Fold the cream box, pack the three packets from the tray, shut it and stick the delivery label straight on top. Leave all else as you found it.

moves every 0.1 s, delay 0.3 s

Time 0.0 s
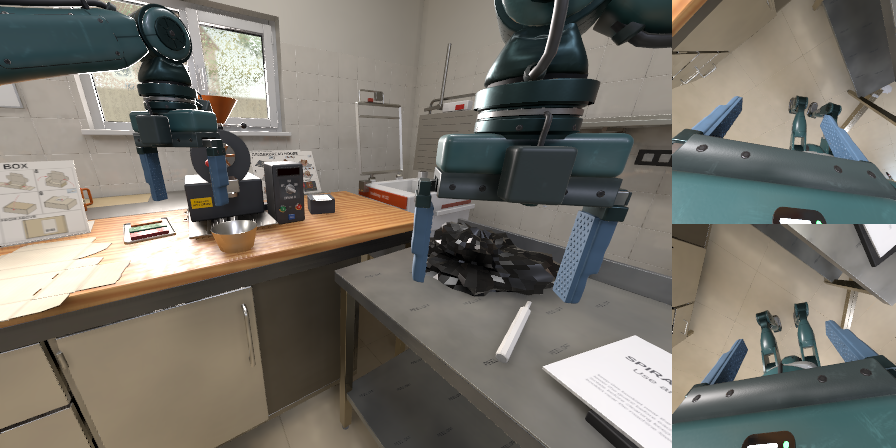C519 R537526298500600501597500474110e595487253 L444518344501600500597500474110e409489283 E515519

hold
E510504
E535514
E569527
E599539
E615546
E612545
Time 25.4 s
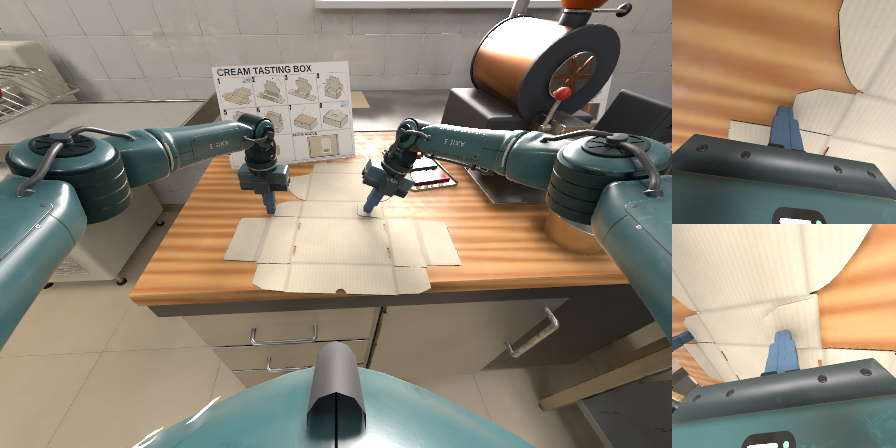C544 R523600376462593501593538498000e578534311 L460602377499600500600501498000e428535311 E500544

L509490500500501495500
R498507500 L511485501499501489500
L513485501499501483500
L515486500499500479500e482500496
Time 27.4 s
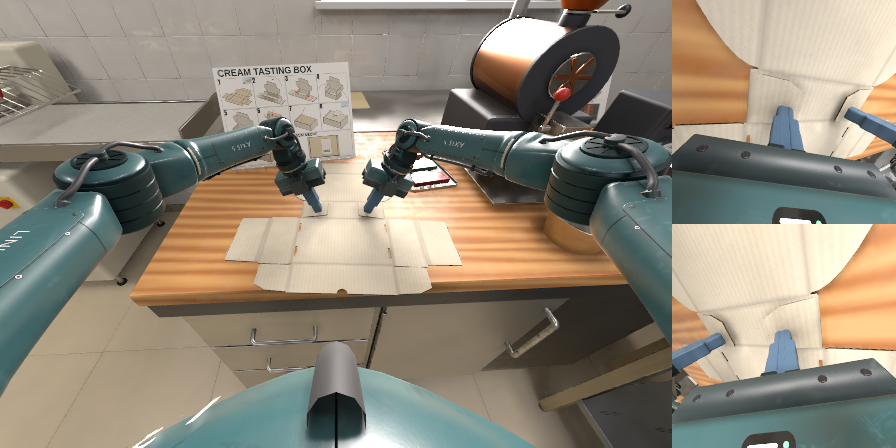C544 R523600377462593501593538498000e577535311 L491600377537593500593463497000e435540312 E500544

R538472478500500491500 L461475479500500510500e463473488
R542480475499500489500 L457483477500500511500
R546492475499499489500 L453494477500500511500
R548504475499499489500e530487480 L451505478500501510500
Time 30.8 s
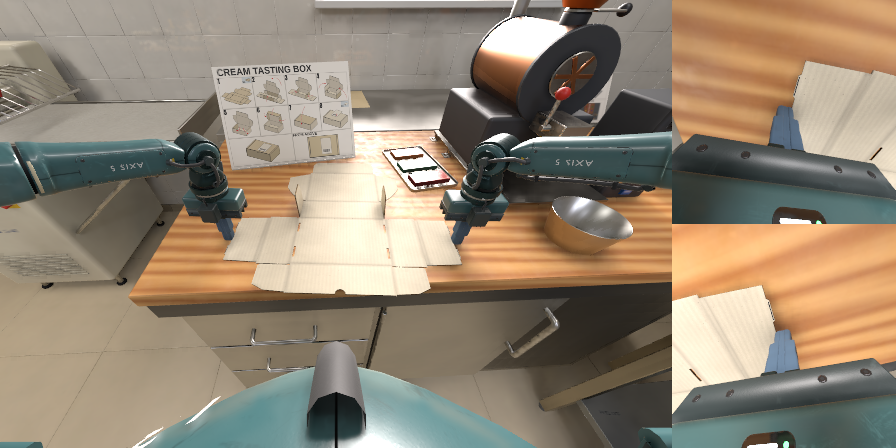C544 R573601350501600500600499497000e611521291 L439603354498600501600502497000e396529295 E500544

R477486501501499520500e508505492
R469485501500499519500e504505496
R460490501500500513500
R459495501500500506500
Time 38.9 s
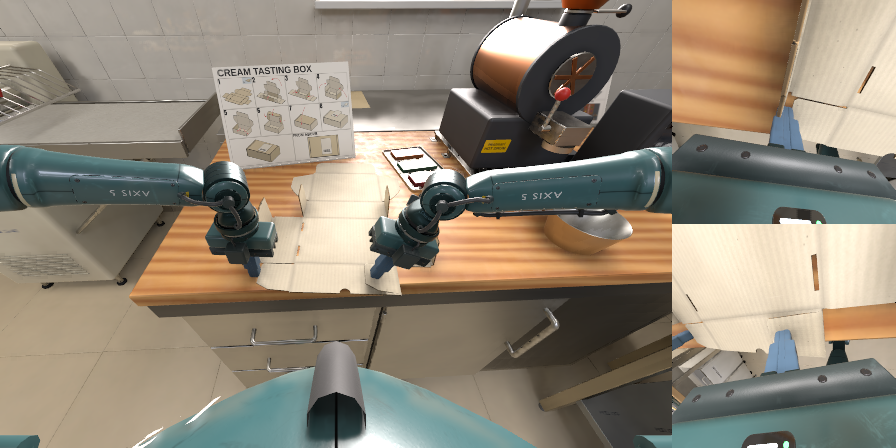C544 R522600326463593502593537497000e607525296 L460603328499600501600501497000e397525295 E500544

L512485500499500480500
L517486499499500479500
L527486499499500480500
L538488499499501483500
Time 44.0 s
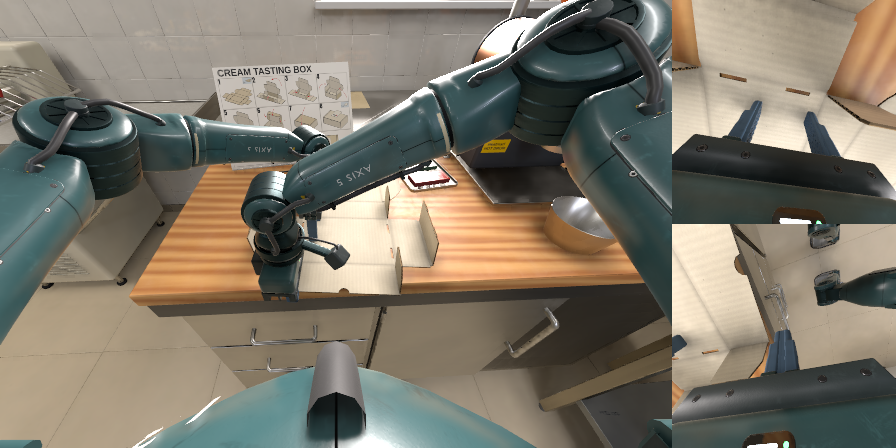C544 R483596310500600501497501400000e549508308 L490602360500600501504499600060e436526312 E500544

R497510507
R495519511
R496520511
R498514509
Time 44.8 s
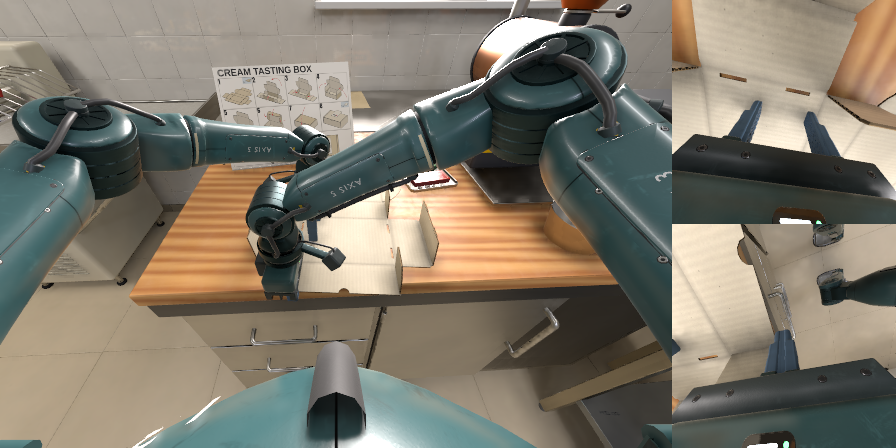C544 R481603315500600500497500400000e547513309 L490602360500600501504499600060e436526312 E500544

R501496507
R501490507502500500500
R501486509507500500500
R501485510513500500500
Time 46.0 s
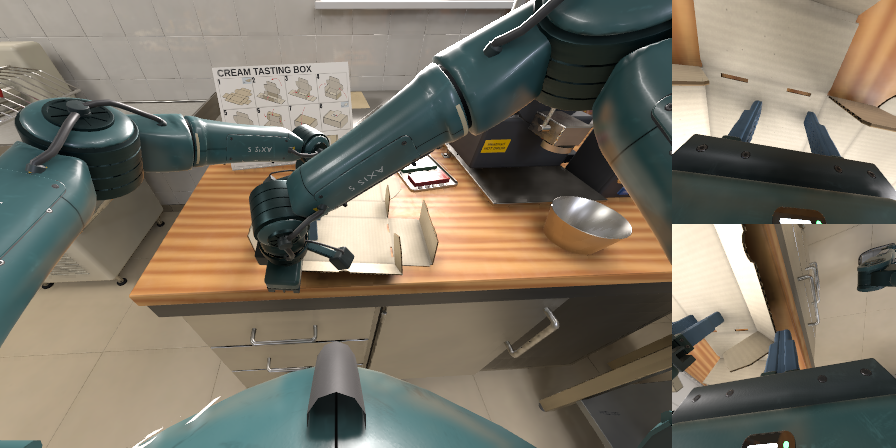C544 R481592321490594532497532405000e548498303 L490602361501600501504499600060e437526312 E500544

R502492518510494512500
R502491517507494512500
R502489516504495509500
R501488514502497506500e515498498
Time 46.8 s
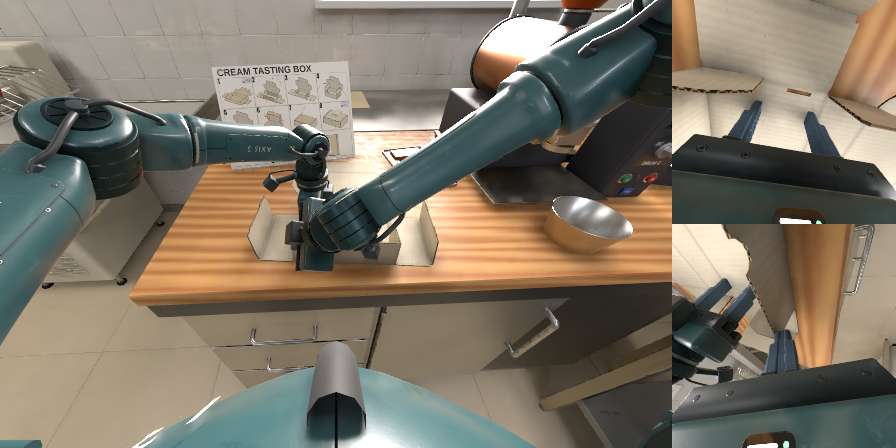C544 R482585333456575549497554416000e566498304 L490602361500600501504499600060e436526312 E500544

R501508503
hold
hold
L504491501499500501530e507492500
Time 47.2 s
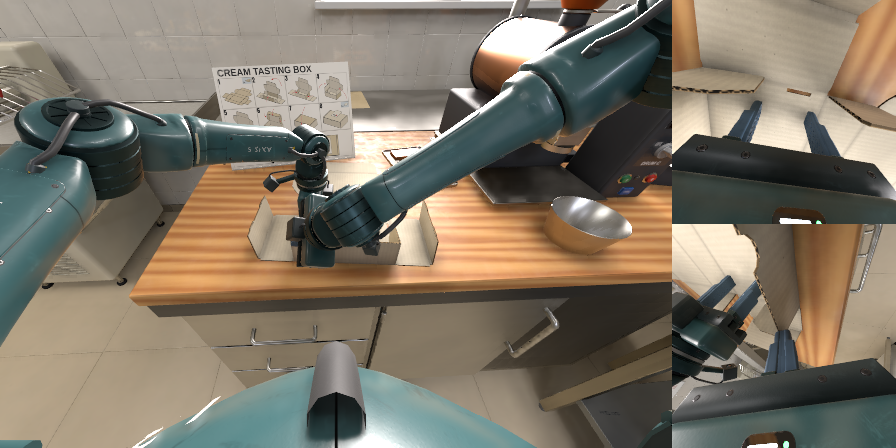C544 R482584335454573550497555417000e566499304 L490602361500600501504499600060e437526312 E500544

L510470505
L513453511
L508453514
L494467524
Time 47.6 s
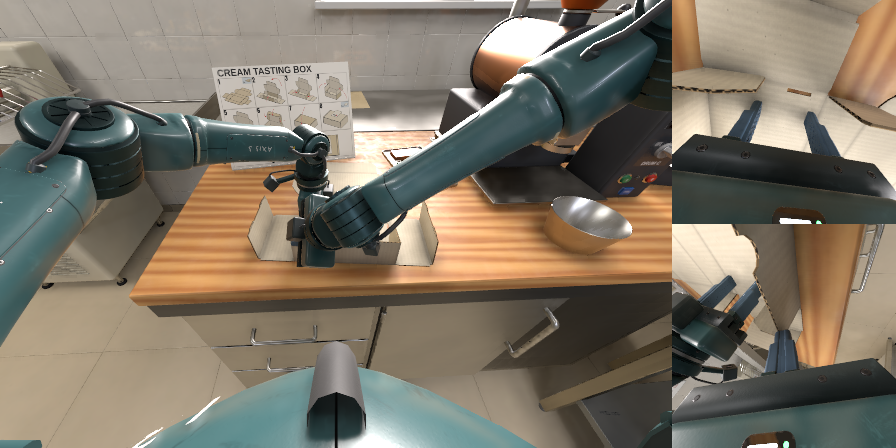C544 R482584335454573551497556417000e567499304 L490602361500600501503499600060e438525312 E500544

L479482533
L471494536499500500500
L471498535
L479501524
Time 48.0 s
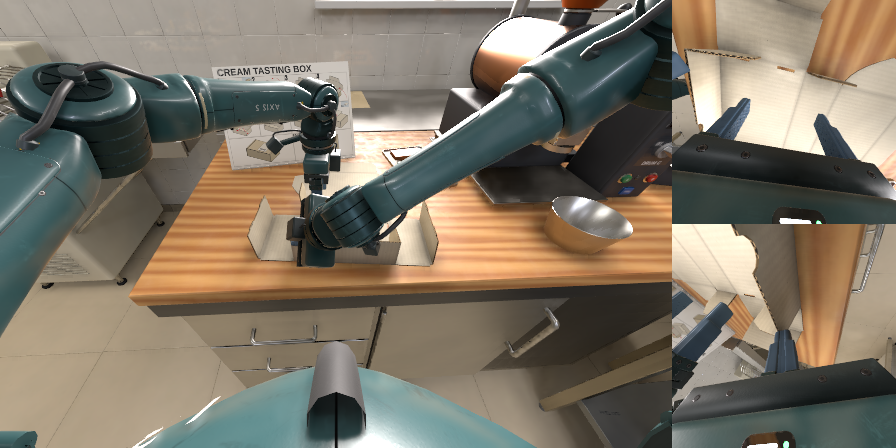C544 R482584335454573551496556417000e567499304 L493582367500600500504500600090e443519311 E500544

L491502511
hold
hold
hold
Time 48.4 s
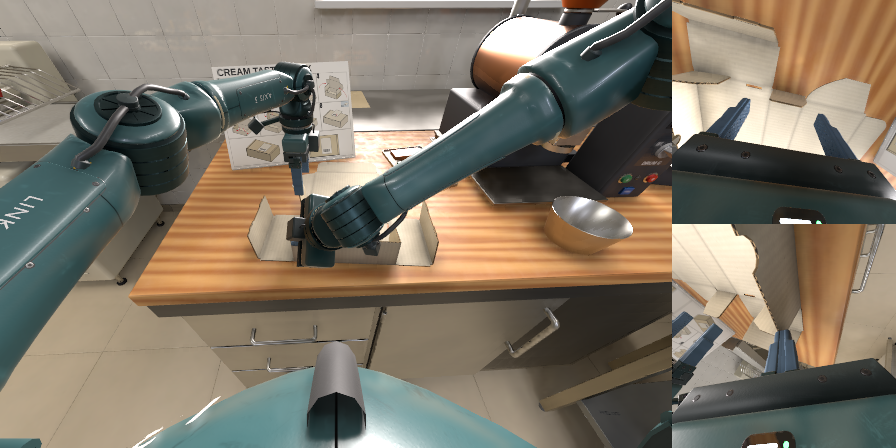C544 R482584335454573551496556417000e567499304 L481580380500600499504501600090e451525312 E500544

hold
hold
L499501502
hold
hold
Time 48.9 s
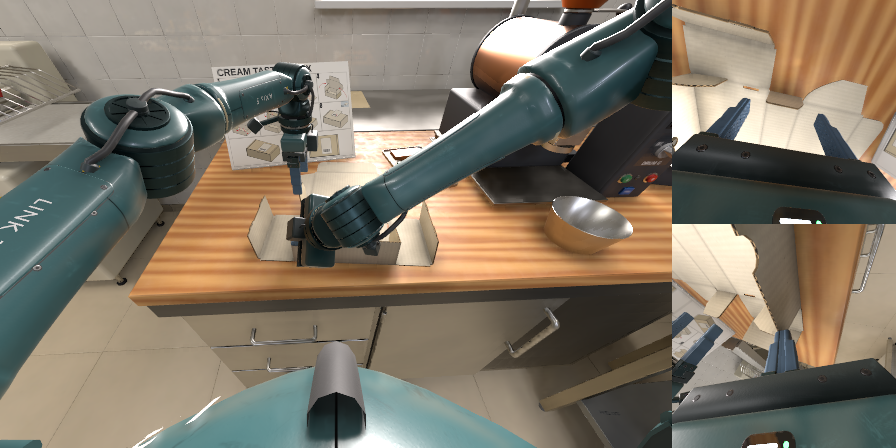C544 R482584335454573551496556417000e567499304 L481581381500600500504500600090e452525312 E500544

hold
L500518500
L499535500
L499539499
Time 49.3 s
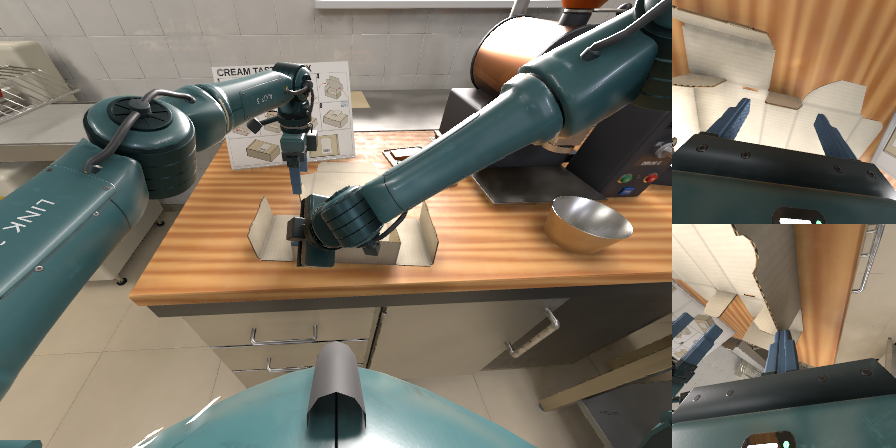C544 R482584335454573551496556417000e567499304 L481581381500600500504500600090e453526312 E500544

R501507501 L500532498
R501508503 L500525497
R501508504 L499518496
R501508503 L499506496
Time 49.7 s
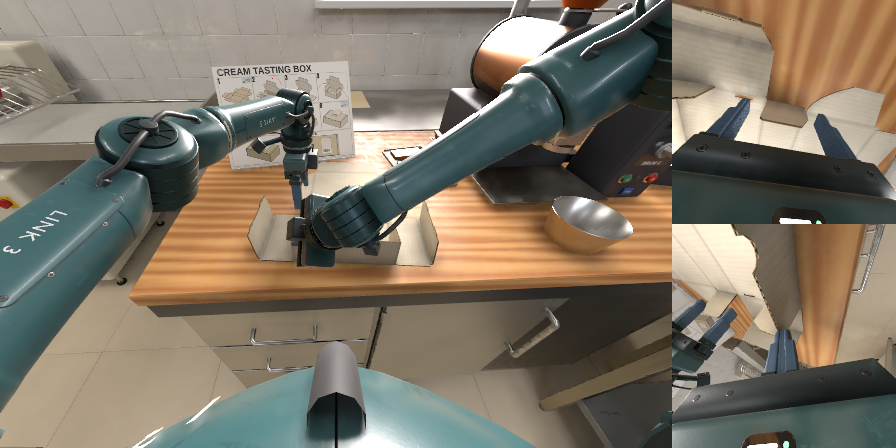C544 R482584335455573551496556417000e567499304 L481593380500600499504501600090e451531312 E500544

L499495495
L500489494
L500487491499500500503
R501508502499500499500 L500487487
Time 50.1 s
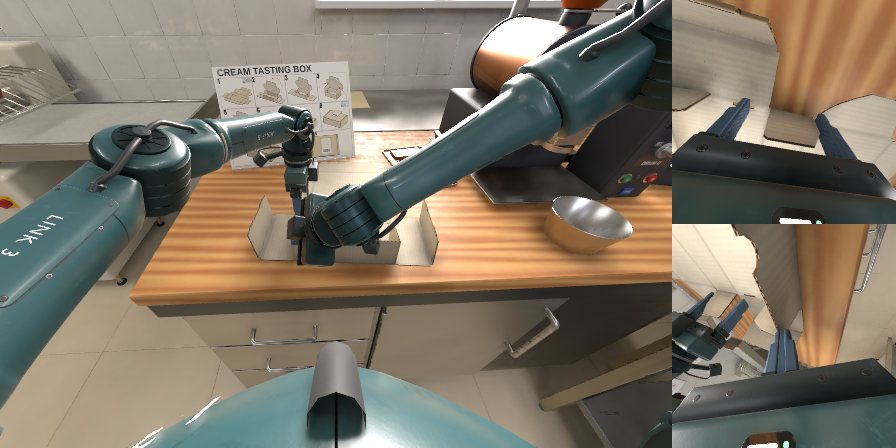C544 R482584336454573551497555417000e567499304 L480598379499600500503500600091e448533313 E500544

L500487485
L500488480e483482497
L500490476
L500493472
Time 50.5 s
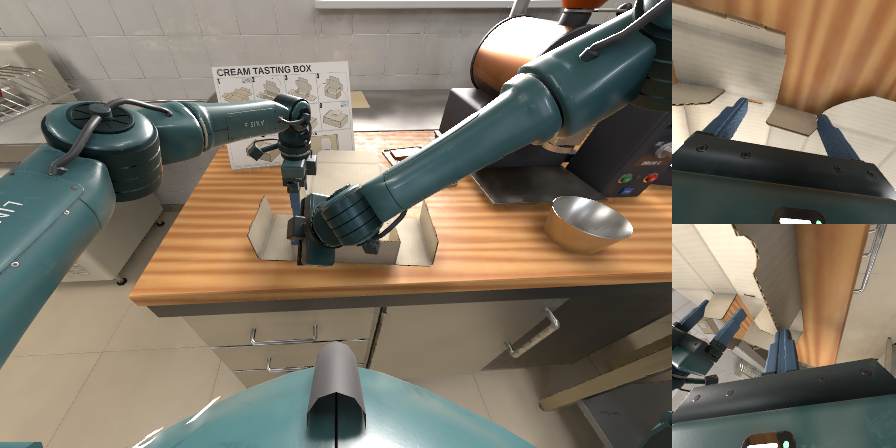C544 R482584335454573551497555417000e567499304 L480593376499600502503498600096e441527312 E500544

L499496470
L499501470
L499505473496501500491
L499510480
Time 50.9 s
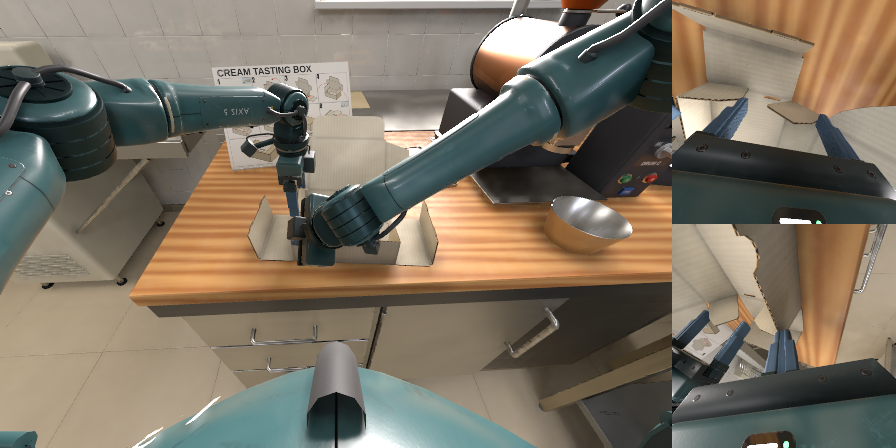C544 R482584336454573551497556417000e567500305 L480586368500600503503497600095e433519310 E500544

L500513488496500501486
L500515492496500501500
L500516494
L500516497
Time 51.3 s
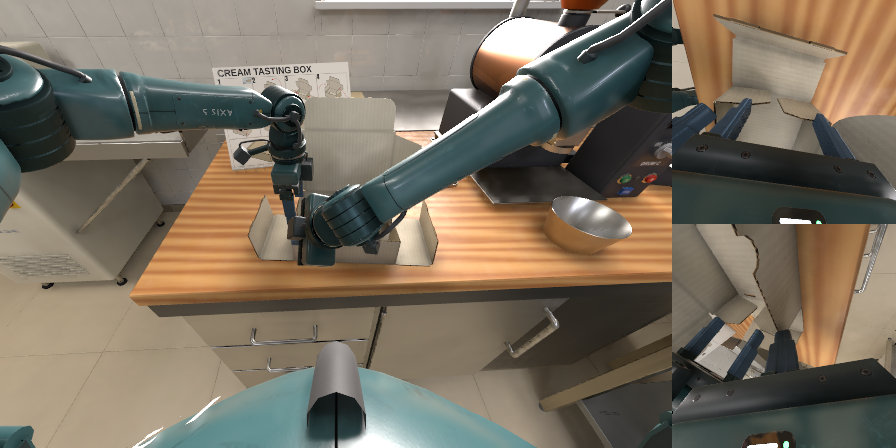C544 R482584336454573551497556417000e567500305 L480585359500600503504497600086e426515308 E500544

hold
hold
R509495496499498493540
R519483491500495487540
R530482494500491486540e507462475
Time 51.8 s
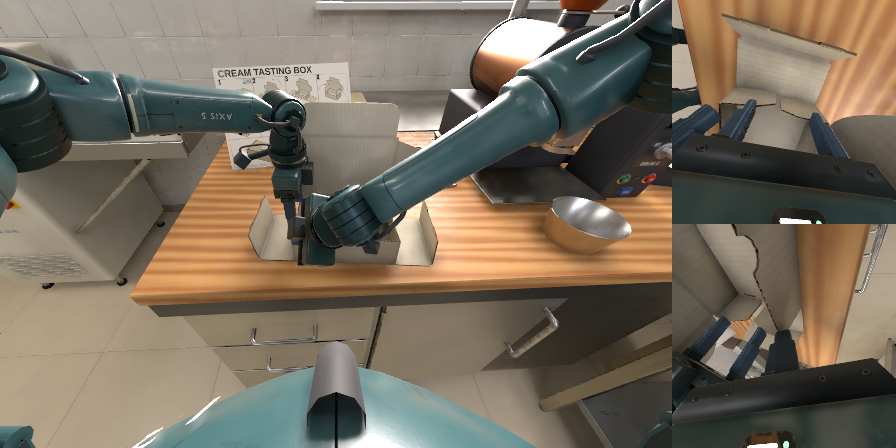C544 R482585336454573551497556417000e567500305 L480586358500600504503496600075e425515308 E500544

R538491499498489486534e522479482
R542497504497488487500e533492488
R543498504497487487500e538502491
R544498504497486486500e543510493
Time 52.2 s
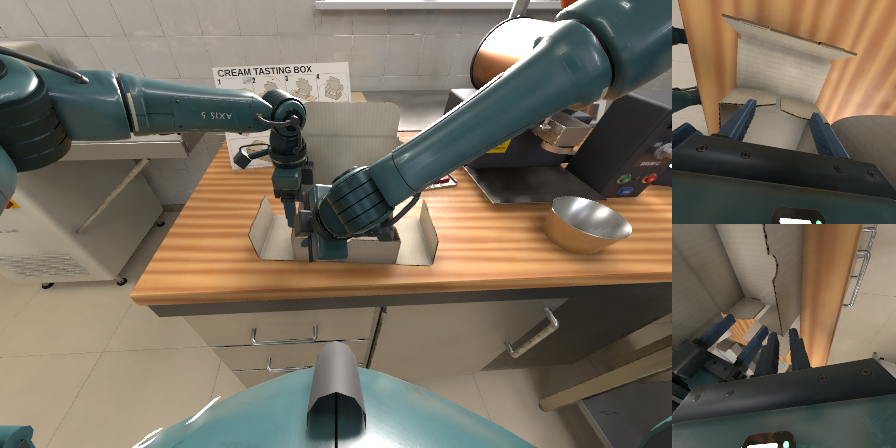C544 R488580333461578549508556418016e567488298 L480586357500600503503497600075e425515308 E500544

R544499504497486486500e544517495
R543499505496487486500e542521495
R543499505496487487500e538522493
R544499504497486487500e532515489
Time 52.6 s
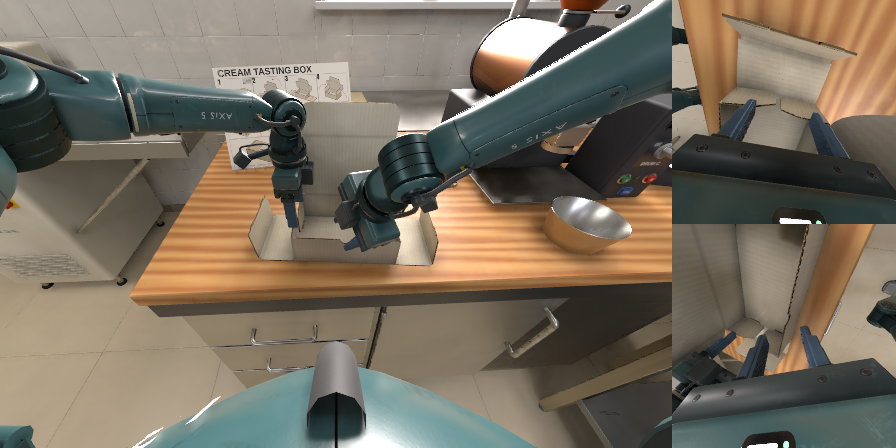C544 R508577334470587539536548420045e583488294 L480586357500600503503497600075e425515308 E500544

R544499505497486487500e527513489
R542499507497486487500e525515490
R541501508497485488500
R537502510496484490500
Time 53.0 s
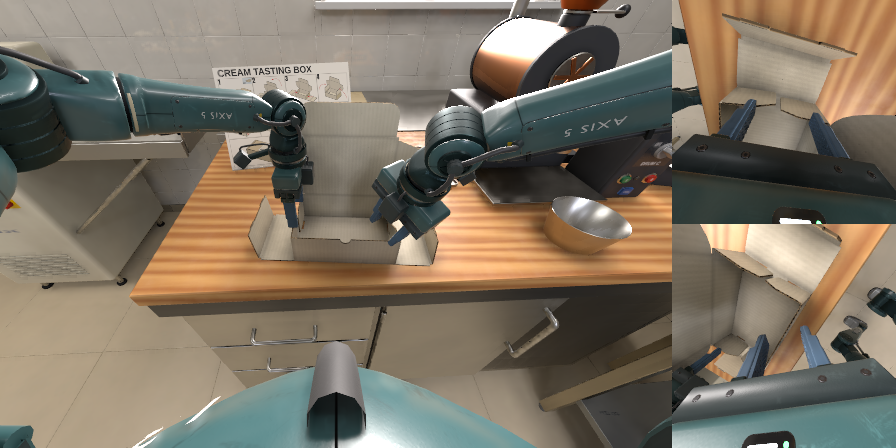C544 R527576334481594530559535428045e600496290 L480586357500600503503497600075e425515308 E500544

R534503513495484492500
R531505514495483494500
R529506515494482495500
R527506515494482496500
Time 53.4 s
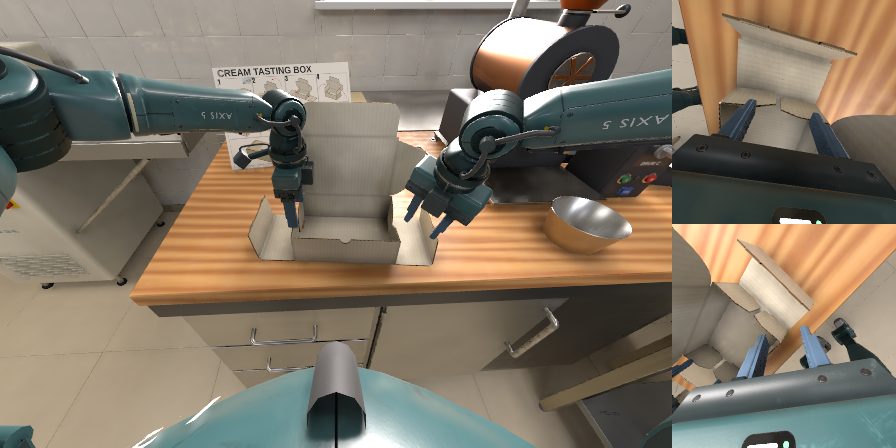C544 R545576337492597523579520442045e609502286 L480586357500600503503497600075e425515308 E500544

R526506516494483496500
R527506515494483496500e499505504
R527507515494482496500e498505505
R525512515495483496500e497508507
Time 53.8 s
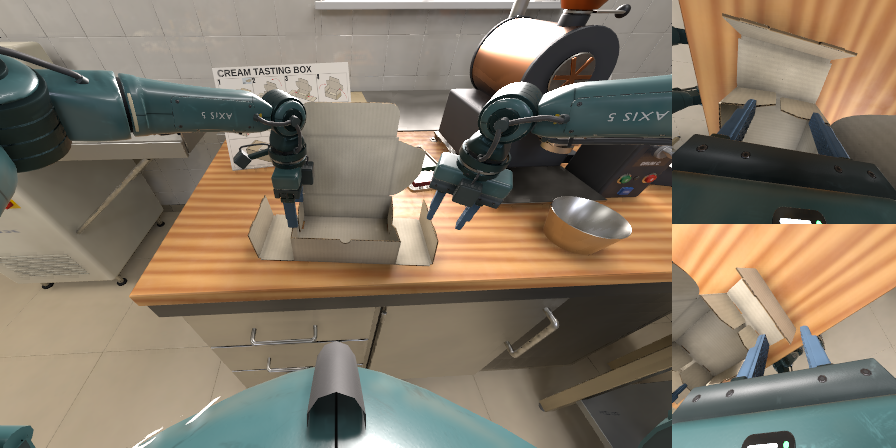C544 R557577342494599513592510463045e613507285 L480586357500600503503497600075e425515308 E500544

R520519514495484497500e497515510
R508529510496490498500e496520512
R495537505499496499500e495520512
R488540502500499499500
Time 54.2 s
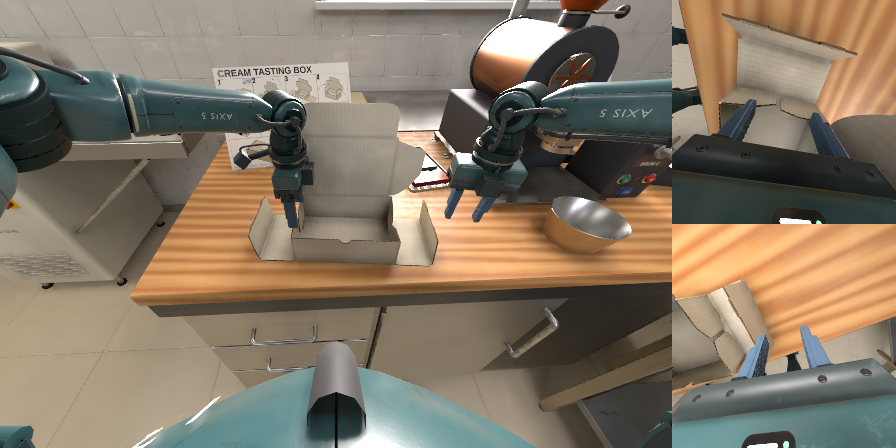C544 R568580347497600504599503484045e612510287 L480586357500600503503497600075e425515308 E500544

R488538502
R491528502
R492517502
R491508502
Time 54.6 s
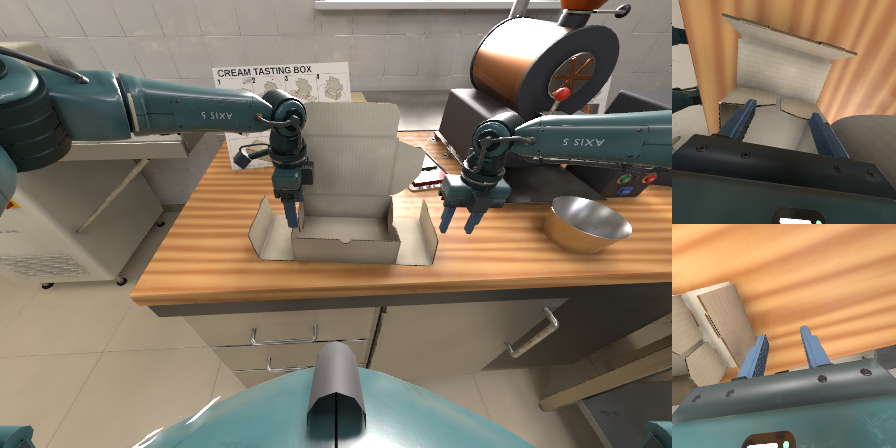C544 R569594350500600500600500496045e610518292 L480586357500600503503497600075e425515308 E500544

R489504502
R492502502
hold
hold
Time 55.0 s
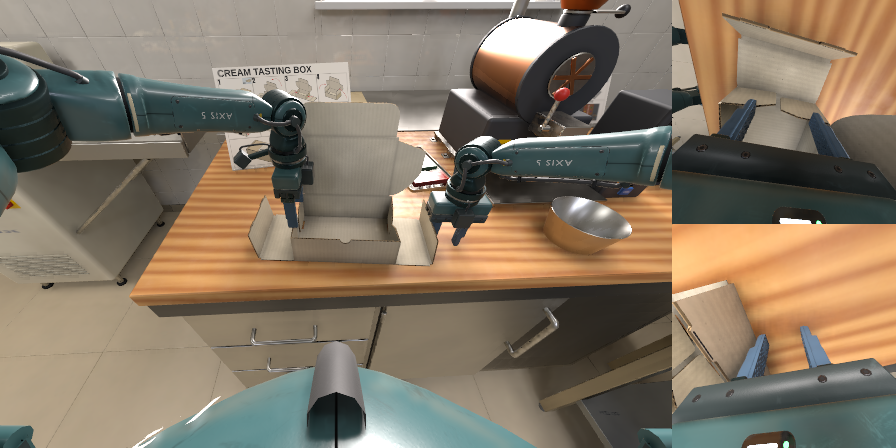C544 R565602350500600500600500496045e607521296 L480586357500600503503497600075e425515308 E500544

hold
R496497502
R496491502500500502500
R494486502500500507500
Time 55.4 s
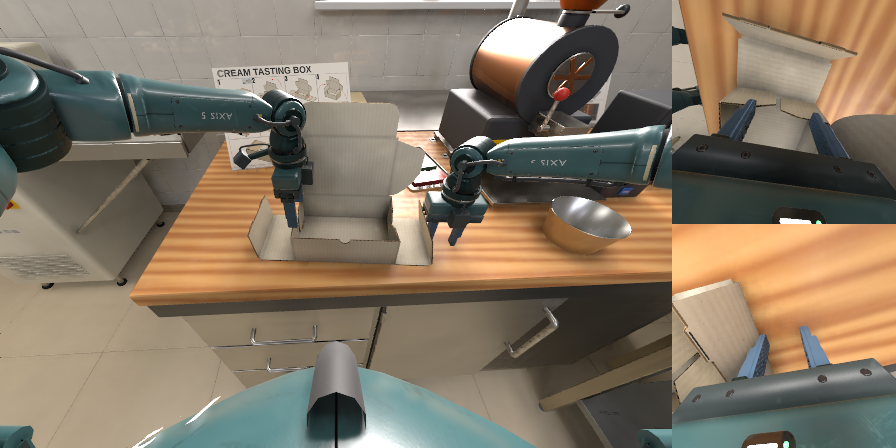C544 R564602350501600500600499496044e606521296 L480586357500600503503497600075e425515308 E500544

R492485503501500513500
R488485503503500517500
R485486503505501518500
R483488503507501518500e517504484
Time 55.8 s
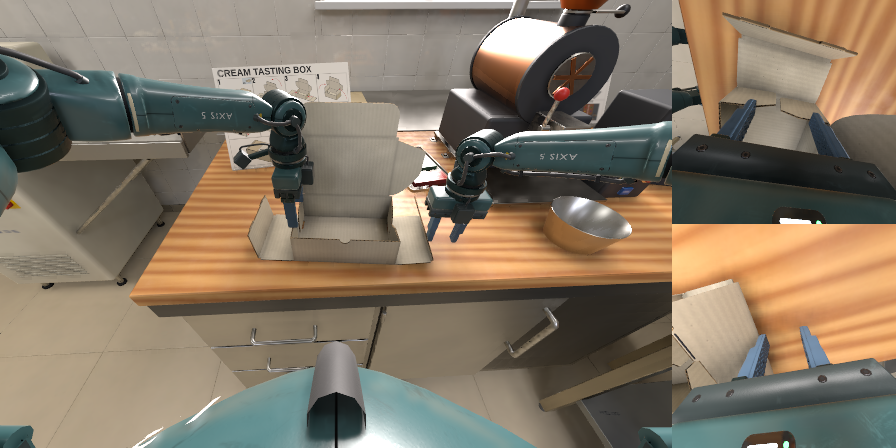C544 R563598350495600500600505496044e608520295 L480586357500600503503497600075e425515308 E500544

R481489503508502518500
R480490503510503517500
R480491503511505515500
R479489503512506511500
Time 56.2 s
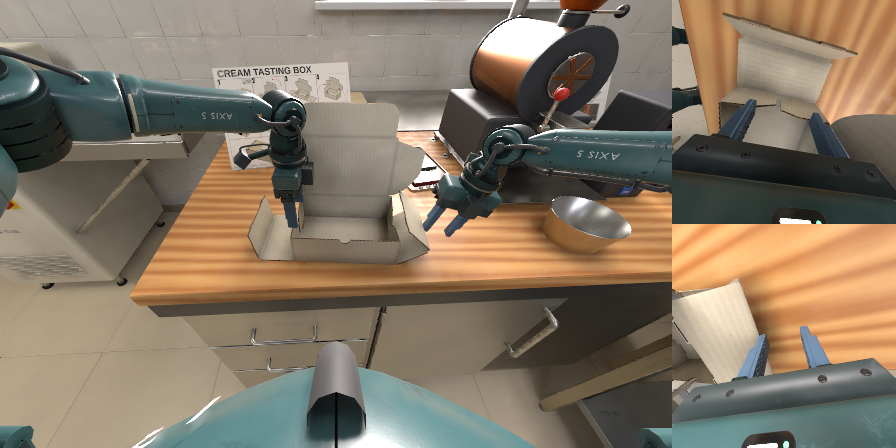C544 R558592351471595509595530496045e615522288 L480586357500600503503497600075e425515308 E500544

R476486503513506507505
R474487503513507503500
R474490503513507501500
R474496505512506499500e490488510
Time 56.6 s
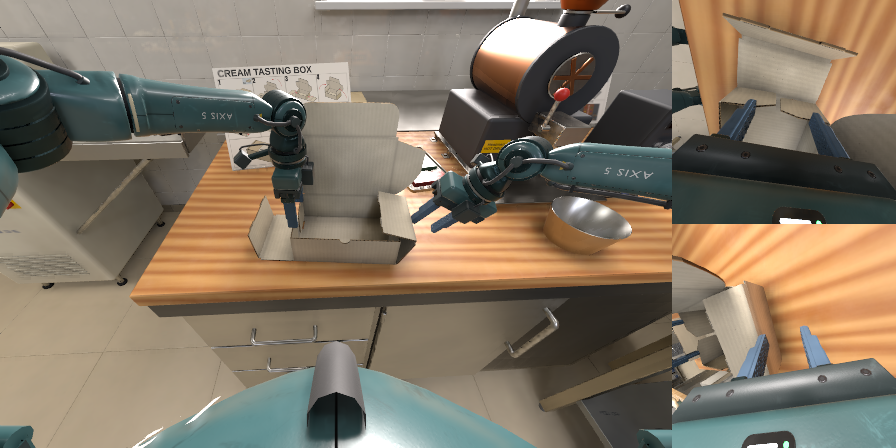C544 R549587351455585527588547496045e621525282 L480586357500600503503497600075e425515308 E500544

R475502508510506497504
R479508509507505496500
R482510509506503495500
R487514507504502492500
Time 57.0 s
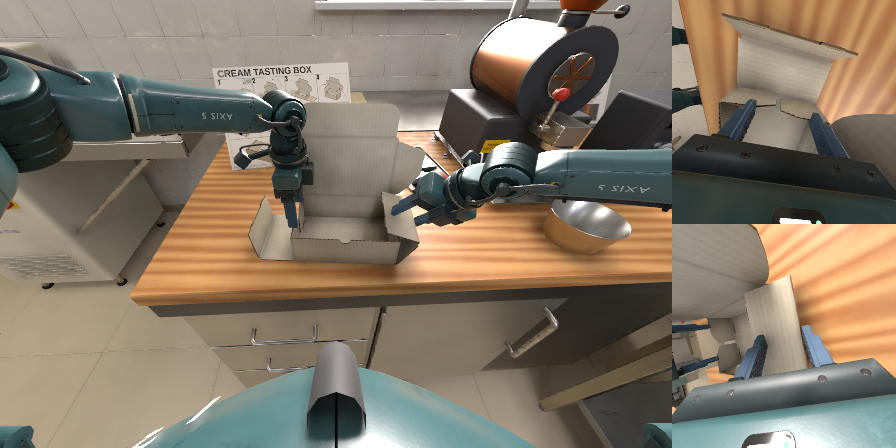C544 R539583352459578547588548497054e620521283 L480586357500600503503497600075e425515308 E500544

R490517505502501489490
R495520504500500485500
R499520503499500483490
R501521502499500482490e473494518
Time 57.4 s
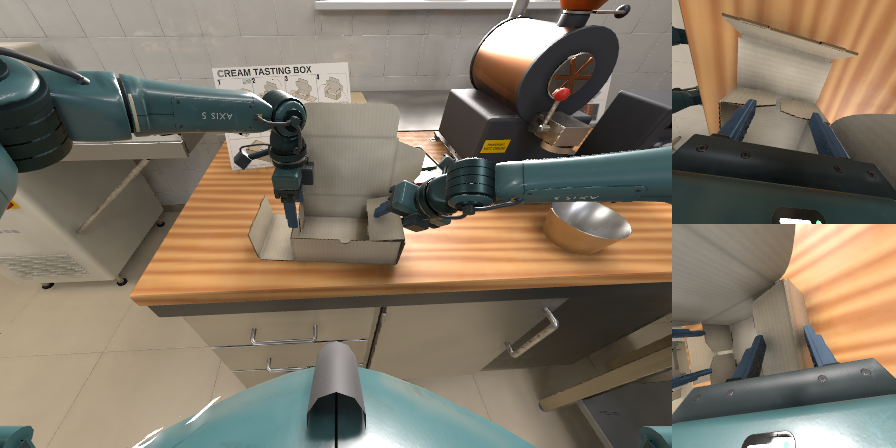C544 R532586355467577555591541497054e612520291 L480586357500600503503497600075e425515308 E500544

R504520501498499483471e475494515
R508515501498499485500 L499515499
R509511501498499489500
R507509501499500494500
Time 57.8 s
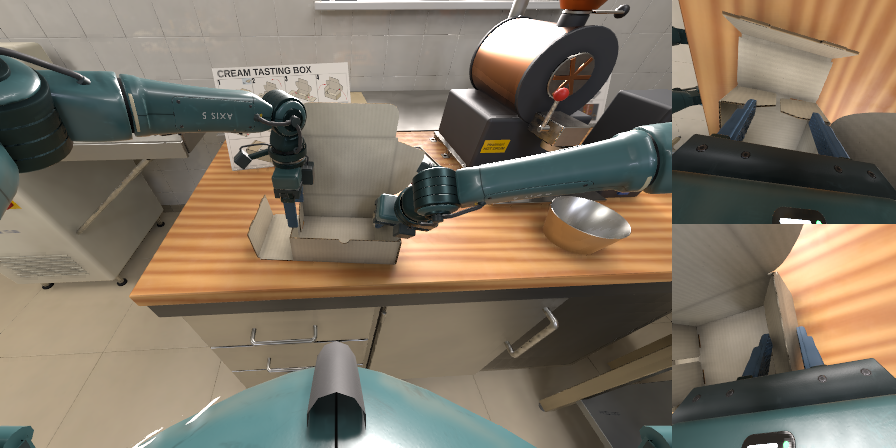C544 R533593355491582556599514496032e602518299 L480586357500600503503497600075e425515308 E500544

hold
hold
hold
hold
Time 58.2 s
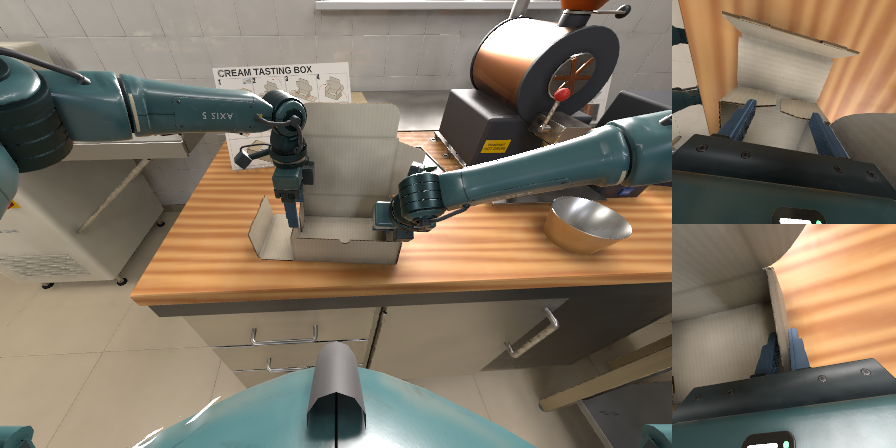C544 R535595355501583556600501496015e596516302 L481586357500600503503497600075e425515308 E500544

hold
hold
hold
hold
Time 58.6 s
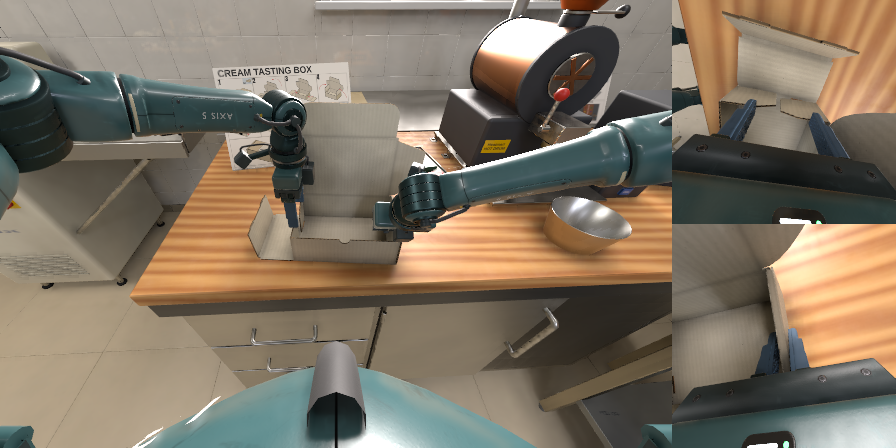C544 R535595355501583556600501496014e596516302 L481586357500600503503497600075e425515308 E500544

hold
hold
hold
hold
